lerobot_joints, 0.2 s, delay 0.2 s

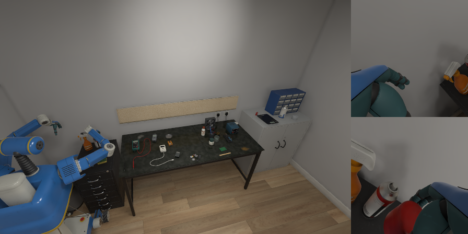R joints 53 54 -35 95 44 -87 53, 668 -261 198, 0 0 -100, 97 -25 0, 60, tips 15 8 125, 21 83 126, 4 83 125. L joints 94 43 -53 92 67 -98 63, 610 33 402, 0 0 -100, -100 0 0, 96, tips 15 12 123, 21 -106 124, 4 -106 125. Torso joints 495. Base. Camera -873 -755 1328, 82 -22 -53, -26 -97 0
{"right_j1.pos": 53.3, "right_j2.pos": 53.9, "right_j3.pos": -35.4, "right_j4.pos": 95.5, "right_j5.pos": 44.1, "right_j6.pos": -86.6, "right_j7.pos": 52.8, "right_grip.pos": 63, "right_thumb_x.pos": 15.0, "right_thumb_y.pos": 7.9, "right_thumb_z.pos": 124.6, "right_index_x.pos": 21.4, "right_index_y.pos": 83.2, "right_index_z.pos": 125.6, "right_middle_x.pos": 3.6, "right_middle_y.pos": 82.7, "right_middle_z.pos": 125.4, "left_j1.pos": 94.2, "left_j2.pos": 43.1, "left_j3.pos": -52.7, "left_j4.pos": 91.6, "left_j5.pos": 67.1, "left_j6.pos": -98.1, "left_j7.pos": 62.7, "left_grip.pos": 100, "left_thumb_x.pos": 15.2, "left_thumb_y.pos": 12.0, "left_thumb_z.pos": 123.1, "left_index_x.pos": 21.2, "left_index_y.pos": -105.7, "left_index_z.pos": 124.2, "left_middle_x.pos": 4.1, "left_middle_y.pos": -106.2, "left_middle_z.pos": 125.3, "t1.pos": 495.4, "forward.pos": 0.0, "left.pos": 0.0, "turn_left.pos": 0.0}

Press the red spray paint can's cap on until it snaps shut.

{"right_j1.pos": 66.2, "right_j2.pos": 45.4, "right_j3.pos": -36.9, "right_j4.pos": 76.6, "right_j5.pos": 46.4, "right_j6.pos": -84.5, "right_j7.pos": 40.9, "right_grip.pos": 47, "right_thumb_x.pos": 15.0, "right_thumb_y.pos": 16.5, "right_thumb_z.pos": 124.5, "right_index_x.pos": 21.1, "right_index_y.pos": 78.0, "right_index_z.pos": 125.4, "right_middle_x.pos": 3.7, "right_middle_y.pos": 80.0, "right_middle_z.pos": 125.1, "left_j1.pos": 94.2, "left_j2.pos": 43.1, "left_j3.pos": -52.7, "left_j4.pos": 91.6, "left_j5.pos": 67.2, "left_j6.pos": -98.1, "left_j7.pos": 62.7, "left_grip.pos": 100, "left_thumb_x.pos": 15.2, "left_thumb_y.pos": 12.0, "left_thumb_z.pos": 123.1, "left_index_x.pos": 21.2, "left_index_y.pos": -105.7, "left_index_z.pos": 124.2, "left_middle_x.pos": 4.1, "left_middle_y.pos": -106.2, "left_middle_z.pos": 125.3, "t1.pos": 495.4, "forward.pos": 0.0, "left.pos": 0.0, "turn_left.pos": 0.0}
